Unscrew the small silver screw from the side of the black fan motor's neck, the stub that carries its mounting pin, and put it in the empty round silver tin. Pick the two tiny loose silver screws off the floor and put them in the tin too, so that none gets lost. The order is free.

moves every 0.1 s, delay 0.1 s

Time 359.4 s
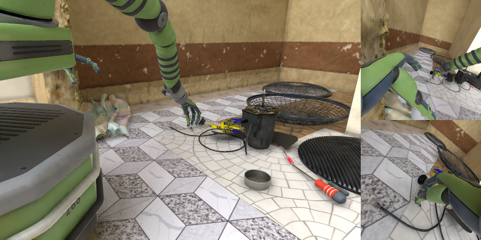C519 R515603537503600503572496569017t523553644i523578644m506594644e482482450 L407535501575564484461524411118t515527641i523390644m506390644e315423483

Rm500520499
Rm499520498
Rm499517498
Rm500512499
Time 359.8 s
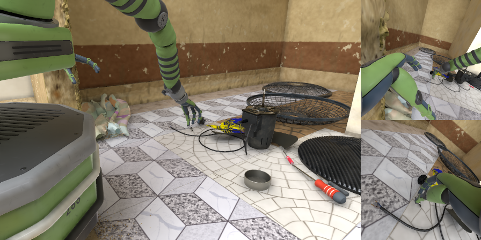C519 R515603537503600503572496569031t523553644i523585644m506614643e483482450 L407535501575564484461524411118t515527641i523390644m506390644e315423483

Rm500509500
Rm500507500
Rm500507500
Rm500507500
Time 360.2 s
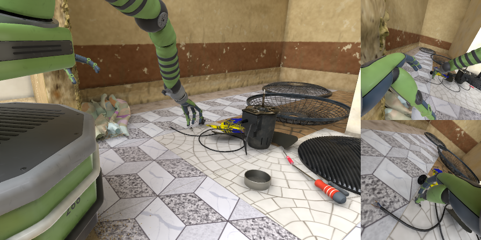C519 R515603537503600503572496569037t523553644i523586644m505626642e483482450 L407535501575564484461524411118t515527641i523390644m506390644e315423483

Rm500506500
hold
hold
Rt504527491i500516500m500491502
Rt504529490i499519499
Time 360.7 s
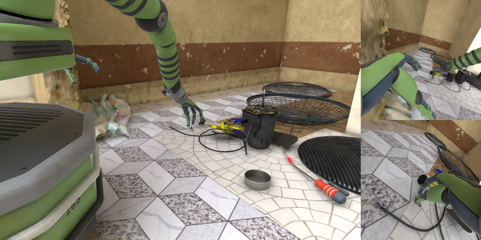C519 R515603537503600503572496569041t523553644i523586644m506633642e483482450 L407535501575564484461524411118t515527641i523390644m506390644e315423483

Rt503526489i500519498m500493501
Rt501511494i500513499
Ri500508500
Ri500506500
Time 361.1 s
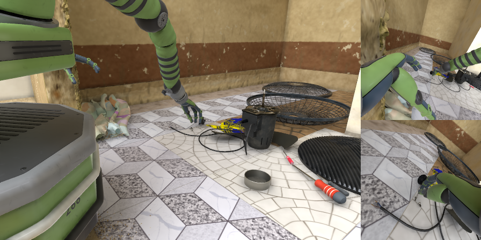C519 R515603537503600503572496569017t527584633i523608642m506624644e483482450 L407535501575564484461524411118t515527641i523390644m506390644e315423483

Ri500505500
hold
hold
R500499498502499499500
R500501497504497499500
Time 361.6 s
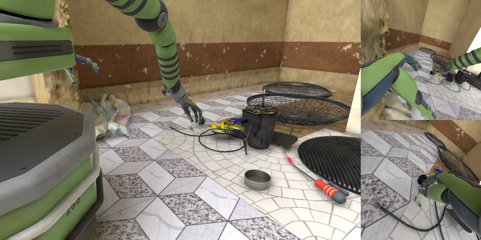C519 R515603537503600503572496569021t527584632i523616643m506624644e483482450 L407535501575564484461524411118t515527641i523390644m506390644e315423483

R499503494506494498500
R499506491508492497500e505494500
R498509489510491496500e509498496
R498510488512490496500e515504491
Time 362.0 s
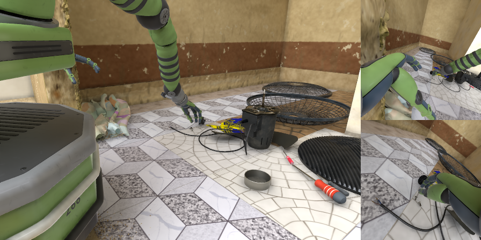C519 R515605536505599509568490573021t527584632i523616643m506624644e484480450 L407535501575564484461524411118t515527641i523390644m506390644e315423483

R498510488513489496500e520510486
R497511489515488496500e522516480
R496512488516487495500
R496513489515488495500
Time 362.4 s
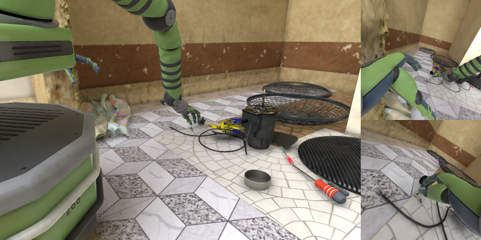C519 R515608533509597523559476577021t527584632i523616643m506624644e489481446 L407535501575564484461524411118t515527641i523390644m506390644e315423483

R497512491512490496500
R498511494508493498500
R499509497505496499500
R500507498
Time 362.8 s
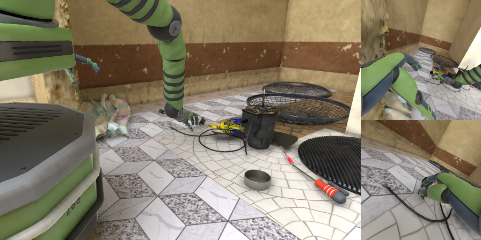C519 R514611532510593535550465579021t527584632i523616643m506624644e493488441 L407535501575564484461524411118t515527641i523390644m506390644e315423483

R499505499
R500502500
R500501500
hold
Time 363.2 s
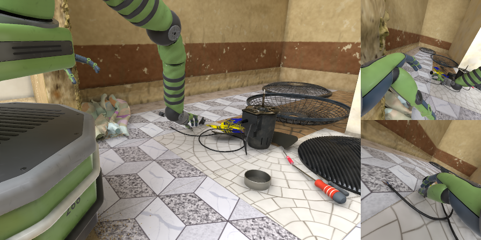C519 R514614531510592537549463579021t527584632i523616643m506624644e493491439 L408535501575564484461524411118t515527641i523390644m506390644e315423483

hold
hold
R500497501496499502500t501503499
R501495502492499504500
R501494502492499504500
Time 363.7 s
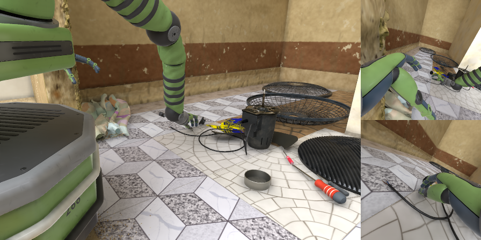C519 R514614531509592537549463579021t527585632i523616643m506624644e492492439 L408535501575564484461524411118t515527641i523390644m506390644e315423483

R500496501
R500498501
hold
hold
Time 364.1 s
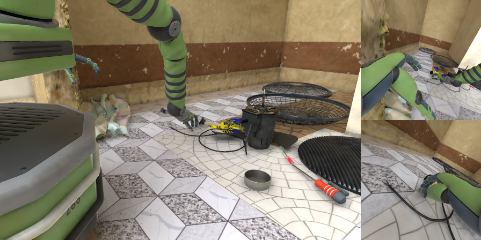C519 R514613531506595530549471582018t528587631i523616643m506624644e493489441 L407535501575564484461524411118t515527641i523390644m506390644e315423483

hold
hold
R501501498503498499500
R501502496505497498500
R501503496505497498500
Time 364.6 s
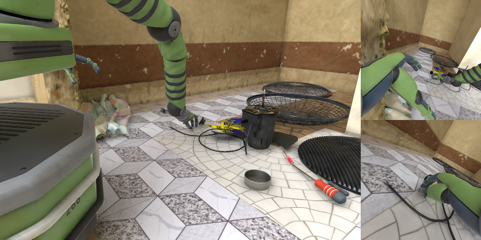C519 R514613531506595531548471582018t528587631i523616643m506624644e493489440 L407535501575564484461524411118t515527641i523390644m506390644e315423483

R500502498
hold
hold
hold
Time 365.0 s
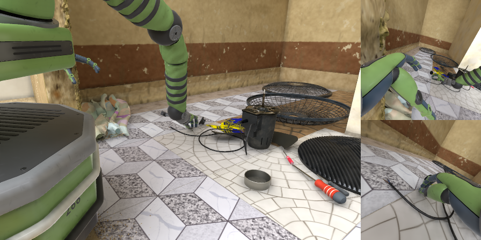C519 R514614531506594534546467582018t528587631i523616643m506624644e493491438 L407535501575564484461524411118t515527641i523390644m506390644e315423483

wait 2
Ri500495501
hold
Ri500495501
Ri500496501
Ri500497500
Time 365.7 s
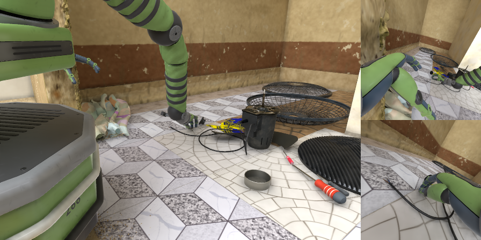C519 R514614531506594534546467582016t528587631i523611644m506624644e493492438 L407535501575564484461524411118t515527641i523390644m506390644e315423483

hold
Ri500498500
Ri500497500
Ri500496500
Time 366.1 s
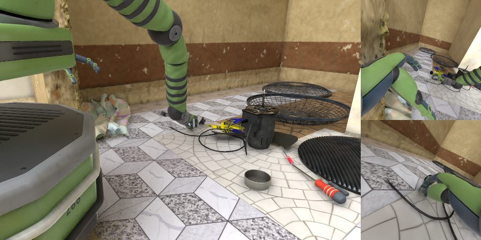C519 R514614531506594534546467582014t528587631i523609644m506624644e493492438 L407535501575564484461524411118t515527641i523390644m506390644e315423483

Ri500496501
Rt500502499i500496501
Rt500503498
Rt499502499i500497501
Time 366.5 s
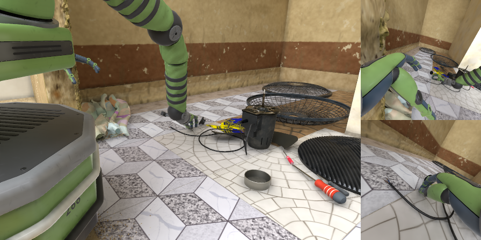C519 R514614531506594534546467582014t528587631i523607644m506624644e493492438 L407535501575564484461524411118t515527641i523390644m506390644e315423483

Rt499498501i499498501
Rt499496502
Rt499496503i499499501
Rt501500500i500499500
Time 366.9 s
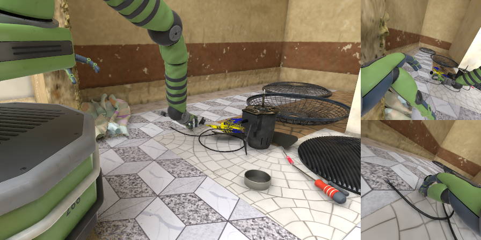C519 R514614531506594535546467582015t527586632i523607644m506624644e494492438 L407535501575564484461524411118t515527641i523390644m506390644e315423483

Rt502506496i500500499
Rt503508495i501502499
Rt502508494i501502499
Rt501506495
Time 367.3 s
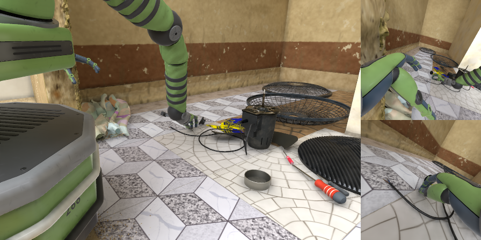C519 R514614531506594535546467582014t528587631i523608644m506624644e494492438 L407535501575564484461524411118t515527641i523390644m506390644e315423483

Rt499500500i500498500
Rt499496503
R500498500t499495504
R500497500t499496503
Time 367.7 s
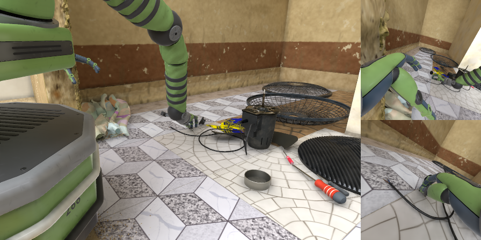C519 R514614531506594534546467582010t528591628i524608643m506624644e493492438 L407535501575564484461524411118t515527641i523390644m506390644e315423483

R500495500i499499501
R500494500i500499501
R500494500t500499501
R500494500
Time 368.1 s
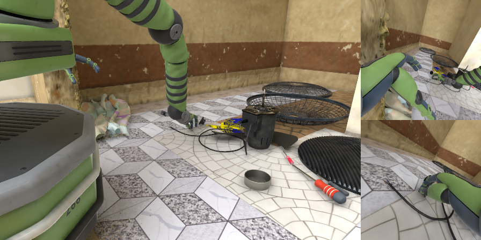C519 R514613531506594534546467582013t528587631i523607644m506624644e494491439 L407535501575564484461524411118t515527641i523390644m506390644e315423483

R500494500
hold
hold
hold
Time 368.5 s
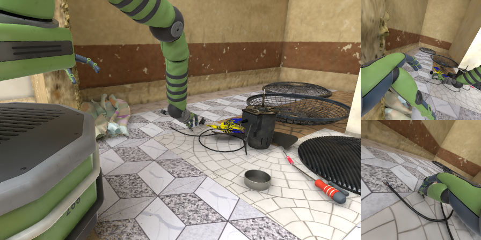C519 R514612531506594534546467582014t528587631i523607644m506624644e495489439 L407535501575564484461524411118t515527641i523390644m506390644e315423483

R500497500t500498501
R500494500
R500490500500502501500
R501487501500504502500
R502486502500509504500
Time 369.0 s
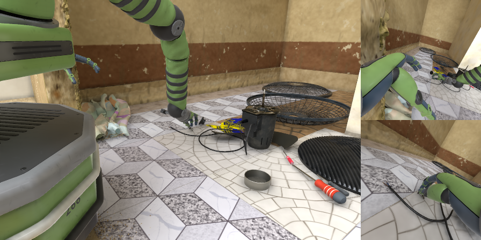C519 R514611531506594534546467582016t528585632i523607644m506624644e495488439 L407535501575564484461524411118t515527641i523390644m506390644e315423483

R502488503499514506500
R502490504499518508500
R502492505499521509500
R502493506499522509500
